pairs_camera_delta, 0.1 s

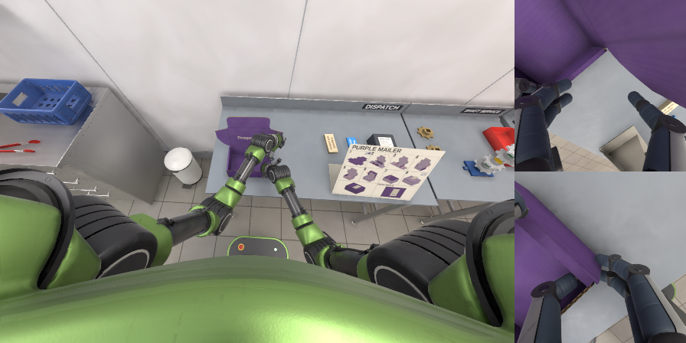R 72 23 972, 13 25 96, 74 62 -26, 0, tips 0 -17 141, 12 1 145, -12 -3 143. L 108 -114 938, 19 25 95, 66 -75 7, 81, tips 0 50 146, 12 -49 147, -12 -48 147. Base. Camera 916, 0 -44 -90

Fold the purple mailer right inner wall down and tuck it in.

R: position x=+0 y=+0 z=+2 rotation rx=+0.2 ry=+0.1 rz=+0.0 grip=+1 thumb thumb_x=+0 thumb_y=+14 thumb_z=-5 index index_x=+0 index_y=-17 index_z=-10 middle middle_x=+0 middle_y=-8 middle_z=-3 | L: position x=+2 y=+4 z=+18 rotation rx=-0.1 ry=+1.1 rz=+2.2 grip=+1 thumb thumb_x=+0 thumb_y=+0 thumb_z=+0 index index_x=+0 index_y=+0 index_z=+0 middle middle_x=+0 middle_y=+0 middle_z=+0 | base forward=+0 left=+0 turn_left=+0.0
